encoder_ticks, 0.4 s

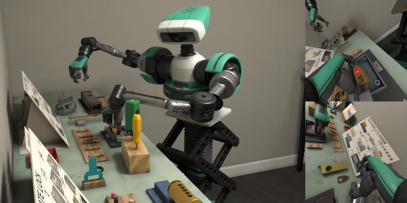R joints 109 115 -74 121 106 -75 -11, 365 -443 180, 1 -1 -100, 95 32 1, 30, tips 16 16 107, 16 78 108, 6 44 74, -10 41 66, -22 39 59. L joints 85 20 -75 83 109 -75 -57, 455 -78 39, -4 -7 -100, 44 90 -8, 69, tips 16 -5 124, 24 -89 125, 6 -89 125, -10 -43 56, -22 -42 50. Torso joints 200. Base. Camera 1436 1101 577, -69 -67 -26, -69 72 -1
3283,3352,1203,3419,3255,1195,1918,30,16,16,107,16,78,108,6,44,74,-10,41,66,-22,39,59,3015,2272,1199,2998,3287,1198,1395,69,16,-5,124,24,-89,125,6,-89,125,-10,-43,56,-22,-42,50,200,0,0,2048

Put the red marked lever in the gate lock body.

3283,3352,1203,3419,3255,1195,1918,30,16,16,106,16,78,108,6,44,74,-10,40,65,-21,39,59,3017,2273,1199,2999,3287,1195,1397,72,16,-4,124,24,-91,125,6,-91,125,-11,-42,56,-21,-42,51,200,0,0,2048
